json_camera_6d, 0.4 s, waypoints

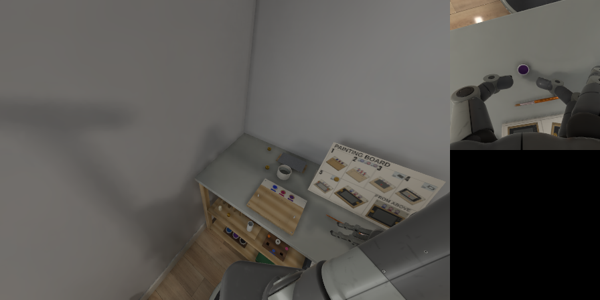R 569 426 646, -2 71 70, -61 -56 56, 42, tips 0 -34 158, 30 124 157, 0 31 160, -30 124 157. Base. Camera 807, 0 -73 -68
{"arm": {"position": [0.569, 0.426, 0.646], "rotation": [-0.792, 0.413, -0.450, -0.611, -0.565, 0.555], "gripper": 0.042, "thumb": [0.000, -0.034, 0.158], "index": [0.030, 0.124, 0.157], "middle": [0.000, 0.031, 0.160], "ring": [-0.030, 0.124, 0.157]}, "base": [0.000, 0.000, 0.000]}

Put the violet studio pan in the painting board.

{"arm": {"position": [0.569, 0.463, 0.679], "rotation": [-0.861, 0.347, -0.371, -0.508, -0.611, 0.607], "gripper": 0.042, "thumb": [0.000, -0.034, 0.158], "index": [0.030, 0.125, 0.157], "middle": [0.000, 0.031, 0.160], "ring": [-0.030, 0.124, 0.158]}, "base": [0.000, 0.000, 0.000]}
